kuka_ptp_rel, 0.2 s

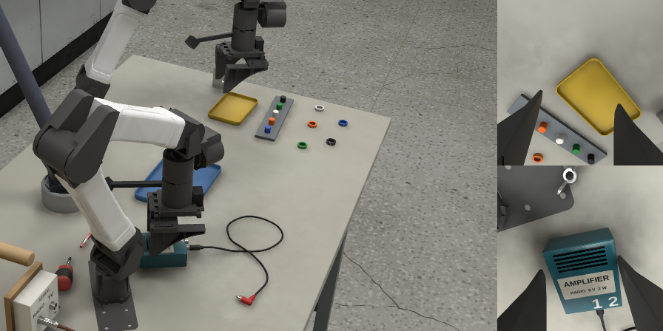R joints 34 -25 141 64 91 39, 146 -212 47, 1 -1 -100, 10 100 -1, 75. L joints 0 25 77 78 88 0, 397 296 108, -1 -4 -100, -2 100 -4, 75. Camera -81 -1447 1052, 26 80 -55, 96 -25 10

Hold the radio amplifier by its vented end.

R: PTP_REL {A1 0.42, A2 0.20, A3 3.18, A4 -3.61, A5 -0.06, A6 0.44}
